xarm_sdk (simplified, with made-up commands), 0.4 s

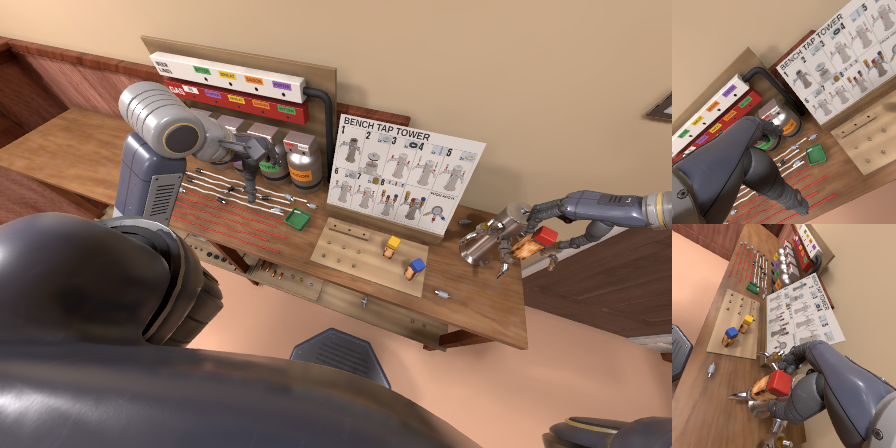R 477 -331 1084, 0 0 -100, 44 90 0, 48, tips 15 15 125, 24 78 125, 6 78 125, -10 40 66, -21 39 60. L 382 295 1131, 0 0 -100, -100 0 0, 96, tips 15 12 123, 21 -106 124, 4 -106 125, -13 -107 122, -28 -104 102. Base. Camera 99 23 1506, 50 18 -85, 33 -94 0
right.set_servo_cartesian([477.2, -331.3, 1083.8, 179.7, 0.1, 154.0])
right.set_gripper_position(421)
right.move_thumb(14.9, 15.4, 124.6)
right.move_index(23.9, 78.2, 125.4)
right.move_middle(5.9, 77.8, 125.3)
right.move_ring(-9.8, 40.0, 65.8)
right.move_little(-21.1, 39.0, 59.6)
left.set_servo_cartesian([382.2, 294.6, 1130.7, 179.9, 0.0, -90.0])
left.set_gripper_position(850)
left.move_thumb(15.0, 12.0, 123.1)
left.move_index(21.1, -105.7, 124.2)
left.move_middle(4.0, -106.2, 125.3)
left.move_ring(-12.5, -106.9, 121.5)
left.move_little(-28.1, -104.4, 102.2)
base.move(0.0, 0.0, 0.0)

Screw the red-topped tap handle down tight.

right.set_servo_cartesian([477.0, -331.3, 1084.1, 179.7, 0.1, 154.0])
right.set_gripper_position(424)
right.move_thumb(15.1, 15.4, 124.7)
right.move_index(23.9, 77.7, 125.4)
right.move_middle(5.9, 77.6, 125.2)
right.move_ring(-9.9, 39.9, 65.7)
right.move_little(-21.2, 39.1, 59.4)
left.set_servo_cartesian([382.0, 294.6, 1130.8, 179.9, 0.0, -90.0])
base.move(0.1, 0.0, 0.0)
